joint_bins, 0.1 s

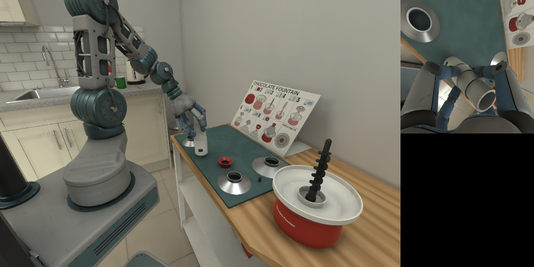R joints -45 43 4 139 31 22 99, 480 -40 146, 20 -48 -86, -42 -83 37, 46, tips 0 -32 156, 32 0 157, 0 33 157, -33 0 157. Torso joints 577. Base. Camera -130 -404 468, 78 45 -44, 49 -87 -3

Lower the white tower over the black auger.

134 132 115 128 127 135 114 50 128 128 128 128 128 128 128 128 128 128 128 128 128 128 128 128
